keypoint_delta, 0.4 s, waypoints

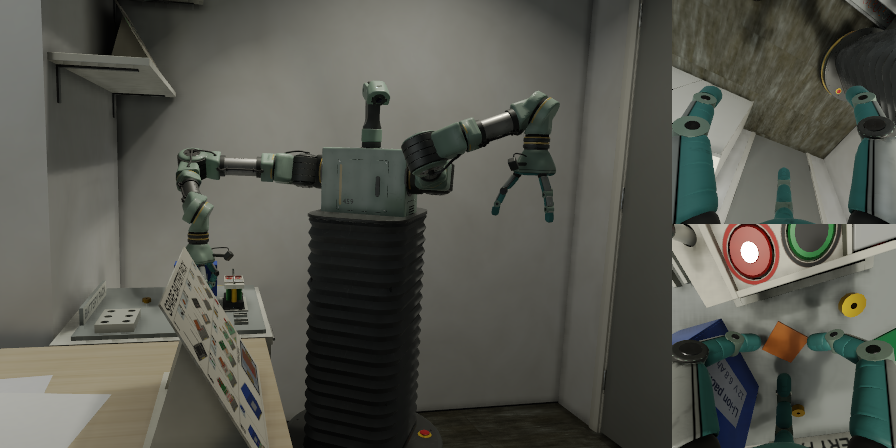R -388 430 1592, 0 100 0, -55 0 -84, 56, tips 0 -36 138, 32 18 138, -31 18 138. L 470 136 1329, 0 100 0, -93 0 36, 142, tips 0 82 147, 71 -41 147, -71 -41 147. Base. Camera 470, 0 13 99, 100 -3 0

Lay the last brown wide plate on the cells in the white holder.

R503524502497500496501500503t500501499i500500500m499500500 L500500500500500500500500500 B500500500
